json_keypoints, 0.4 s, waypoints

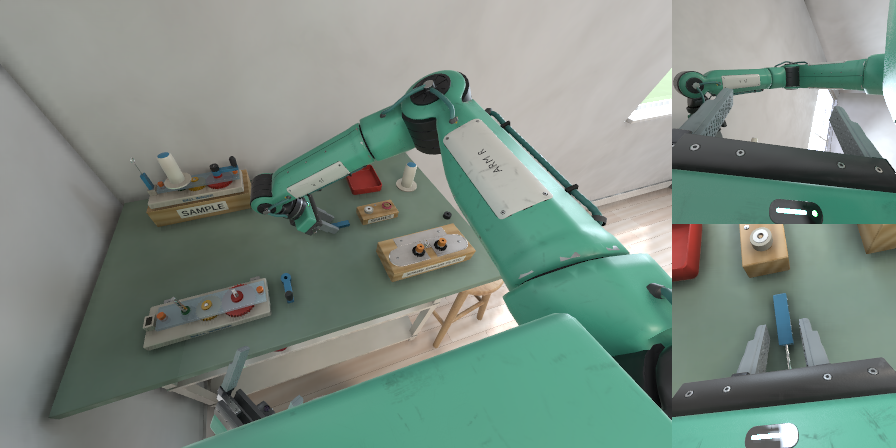R 584 -148 19, 1 -71 -71, -100 0 -1, 34. L 239 55 97, 48 -52 70, -80 -59 11, 110. Base. Head -17 48. Camera 128 -23 546, 64 -19 -74, -29 -96 0
{"right": {"points": [583.3, -63.6, 104.2, 611.4, -148.2, 19.4, 556.9, -148.3, 18.9]}, "left": {"points": [180.8, 117.6, 12.4, 186.6, 16.4, 103.8, 290.4, 93.4, 90.0]}, "base": [0.0, 0.0, 0.000], "head": [-0.296, 0.838]}

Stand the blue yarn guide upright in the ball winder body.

{"right": {"points": [583.2, -62.6, 104.2, 594.2, -147.2, 19.3, 573.9, -147.3, 19.1]}, "left": {"points": [181.0, 118.0, 12.3, 186.8, 16.8, 103.7, 290.7, 93.8, 89.9]}, "head": [-0.293, 0.839]}
